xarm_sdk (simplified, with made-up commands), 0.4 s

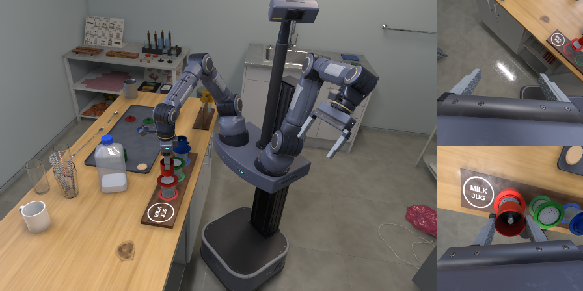R 528 -20 195, 0 0 -100, -46 -89 0, 57. L 274 459 469, 56 -4 -83, -8 -100 0, 110. Base. Camera 1010 888 992, -52 -63 -57, -80 60 6
right.set_servo_cartesian([528.4, -20.0, 195.1, 180.0, -0.1, -27.5])
right.set_gripper_position(438)
left.set_servo_cartesian([273.7, 458.7, 469.5, -179.8, -34.0, -4.8])
left.set_gripper_position(850)
base.move(0.0, 0.0, 0.0)

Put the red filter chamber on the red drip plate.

right.set_servo_cartesian([529.7, -21.1, 167.1, 180.0, -0.1, -27.5])
right.set_gripper_position(405)
left.set_servo_cartesian([273.8, 458.8, 469.4, -179.7, -34.0, -4.8])
